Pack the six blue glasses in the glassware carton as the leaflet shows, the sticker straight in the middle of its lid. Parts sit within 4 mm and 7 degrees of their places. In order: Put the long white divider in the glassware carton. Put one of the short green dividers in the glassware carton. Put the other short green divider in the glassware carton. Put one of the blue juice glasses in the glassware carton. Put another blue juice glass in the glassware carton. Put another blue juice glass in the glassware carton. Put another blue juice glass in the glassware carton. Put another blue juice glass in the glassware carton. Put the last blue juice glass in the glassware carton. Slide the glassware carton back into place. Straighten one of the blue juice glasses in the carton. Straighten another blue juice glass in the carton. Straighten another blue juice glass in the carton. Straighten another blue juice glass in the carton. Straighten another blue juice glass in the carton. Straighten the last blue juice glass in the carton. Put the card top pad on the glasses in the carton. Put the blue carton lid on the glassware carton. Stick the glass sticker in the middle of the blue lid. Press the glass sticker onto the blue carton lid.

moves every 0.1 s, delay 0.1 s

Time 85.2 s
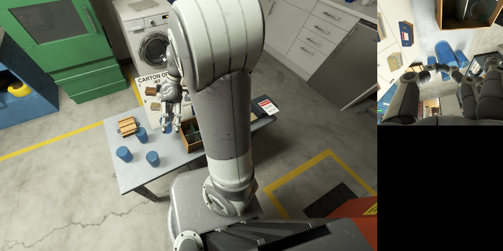C558 R474644355473591469536480409000t500490675i530605672m500510677r470605671e508528296

R550468500498485499500
R558483500498485499500
R561494499498485499500i500496502m500473485r500499500
R563502499498485499500
R563506499498485499500
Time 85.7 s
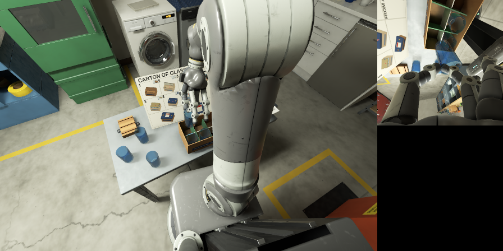C558 R503632354483591461559478423000t500490675i530596676m500510677r470598675e518525292

R559510499498486498500r500498501
R553512499498487498500
R542511499499490499500
R530509500500493499500
R515505500500496499500
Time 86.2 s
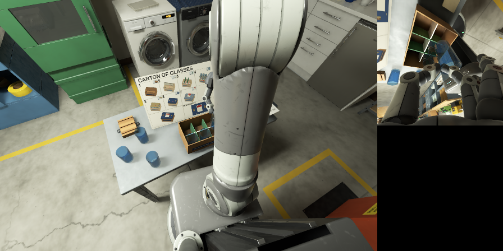C558 R530637354493590457575476438000t500490675i530595677m500510677r470596676e520526298

R504502500
hold
hold
R500508500500499499500e493502505
R499518500
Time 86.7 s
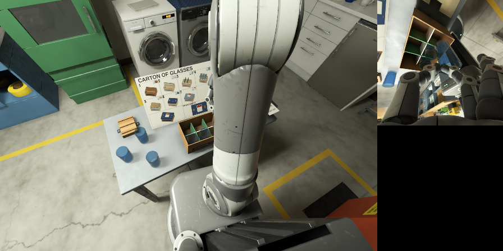C558 R533639354494590457576476440000t500490675i530594677m500510677r470596676e520527300

R499526500
R500531500
R501533500
R500534500
R500531500
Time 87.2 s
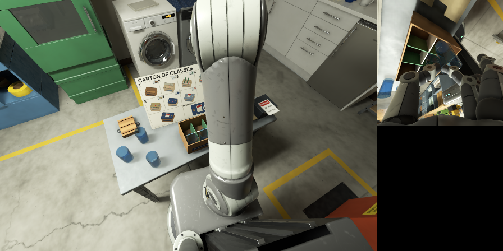C558 R533655354495590456577475441000t500490675i530594677m500510677r470596676e515531308

R501526500
R500519500
R500512500
R500508500
R500507500
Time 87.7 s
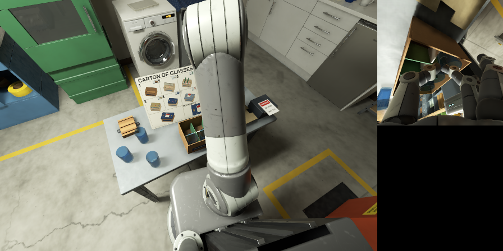C558 R533667354495590456576475441000t500490675i530594677m500510677r470596676e512536316

R500505500
hold
hold
R500500500
hold
hold
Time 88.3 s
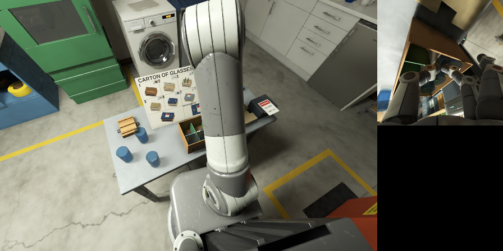C558 R533668354495590457576475440000t500490675i530594677m500511678r470596676e512537318

hold
Rt500510496m500482492
Rt500502499m500497499
Rt500499500m500501500
Rt500497500m500502500
Rt500496500m500503500
Rt500494500i500506497m500504500r500505497
Rt500494500i500517491m500504500r500516491
Ri500519489m500502500r500518489
Rt500495501i500516490r500518488
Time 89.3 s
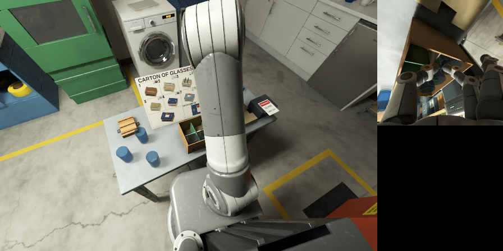C558 R533668354495590457576475440009t500484675i530605672m500516678r470605671e512537318

Rt500497501i500513490r500515489
R500499500501500502500t500499501i500511491r500511492
R501496499505500505500i500508493r500506495
R502491499506500507500i500505496r500502498
R501482499r500502498
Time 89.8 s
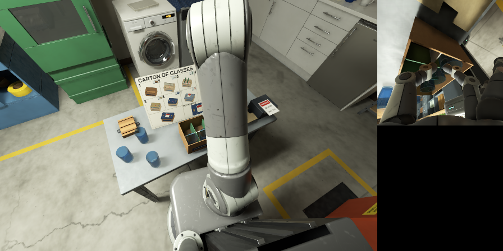C558 R533667353491591461577482439012t500481676i530623658m500517678r470623659e514535316

R500475500501500502500r500504496
R499470500
R494468498502501500500
R480471496508503501500r500504496
R466477493514504502500r500503497
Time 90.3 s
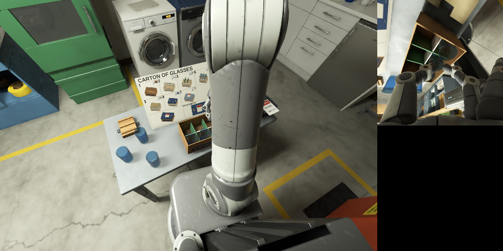C558 R530652353488593466577488438012t500481676i530625657m500517678r470622660e519528303

R459486490518505503500
R457493490520506504500
R453497489520506504500
R446498487521506504500
R442499483517506503500r500503497
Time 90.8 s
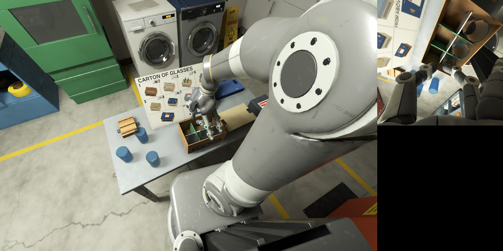C558 R506647349480598502570515431012t500481676i530625657m500517678r470621660e534521272

R443500478510505502500
R446501473501503500500
R450501466492501497500r500503497
R452505464484500495500
R451511467477499493500
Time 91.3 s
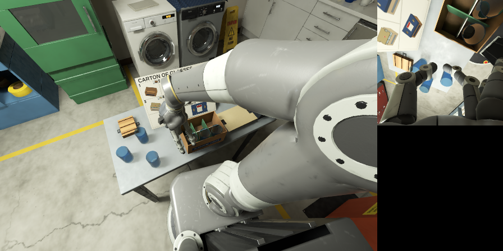C558 R477647334483598508566518427012t500481676i530625657m500517678r470619662e538521263

R451515472475497492500r500503497
R454517477477497493500
R463516482483499495500r500503497
R472513487489499497500r500507494
R483508493
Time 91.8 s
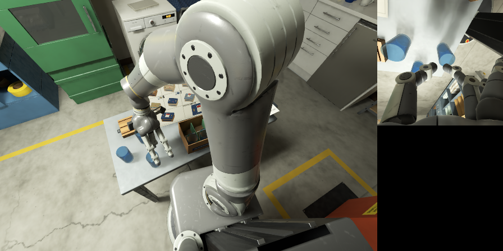C558 R454655320496596472567482428012t500481676i530625657m500517678r470617663e513524285

R493503498498500500500r500508493
Rr500503497
hold
hold
R502507497500500501500t500498500m500502500
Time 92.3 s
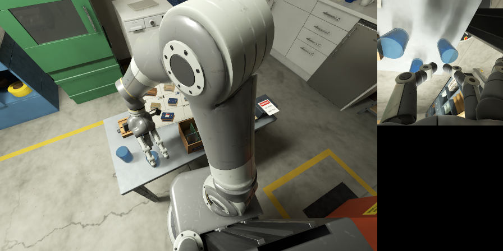C558 R451656319497595469567480429012t500481676i530625657m500517678r470624657e508526288

R504519493
R504523493m500502500
R503520496
R502516498
R501515499
